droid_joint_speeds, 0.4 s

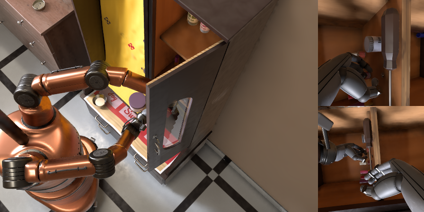R joints -4 86 22 81 135 67 -55, 579 204 971, 17 69 71, 86 24 -44, 13, tips 12 27 104, 18 52 105, 3 52 105, -11 53 103. L joints -3 64 7 47 101 -63 -138, 699 248 968, -15 52 -84, -95 -30 -1, 8, tips 14 -24 90, 15 -54 92, 5 -36 62, -8 -33 55. Torso joints 89. Camera 537 -463 2425, 3 39 -92, 100 -1 3

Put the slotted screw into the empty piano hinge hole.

[0.00, 0.00, 0.00, 0.00, 0.00, 0.00, 0.00, 0.84, 0.000, 0.000, 0.000, 0.000, 0.000, 0.000, 0.000, 0.000, 0.000, 0.000, 0.000, 0.000, 0.02, 0.04, -0.02, 0.05, -0.04, 0.05, 0.09, 0.90, 0.000, 0.000, 0.000, 0.000, 0.000, 0.000, 0.000, 0.000, 0.000, 0.000, 0.000, 0.000, 0.000]
